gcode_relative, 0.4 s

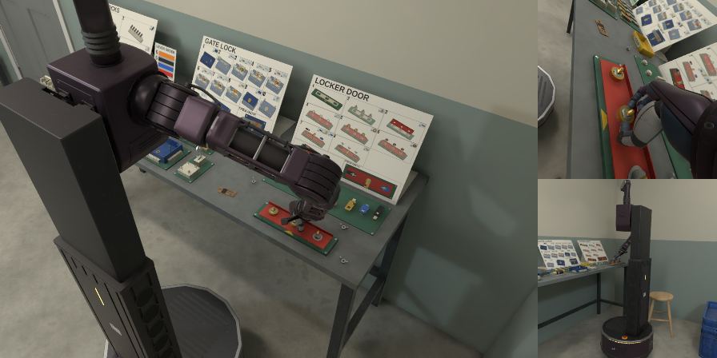R 332 -305 818, 0 0 -100, 65 76 0, 13, tips 11 21 91, 15 57 92, 6 38 53, -9 36 47, -18 35 43. Base. Camera -409 -734 1803, 59 42 -68, 58 -81 0

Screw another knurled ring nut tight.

G91 G1 X1.2 Y1.2 Z0.3 A-0.4 B-0.3 C30.9 S20.6
M100 (thumb) -5.4 -18.2 6.2
M100 (index) -1.7 16.1 5.2
M100 (ring) 1.2 -1.3 0.1
